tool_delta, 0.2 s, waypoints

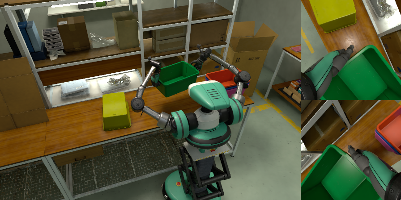R 296 1045 1606, -82 55 -16, 37 72 59, 0, tips 62 97 79, 23 74 98, 5 78 103, -13 71 99, -31 61 86. L 53 1052 1481, 58 64 50, 66 -73 16, 0, tips 62 -97 79, 23 -74 98, 5 -78 104, -13 -73 99, -31 -62 86. Base. Camera 1401, -2 65 76, 100 3 0

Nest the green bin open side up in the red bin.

R485518454500501501500t501500500i500499500m500498501r500499501l500500500 L504542540499499502500t501500500i500501500m500502500r500502500l500500500 B500500500
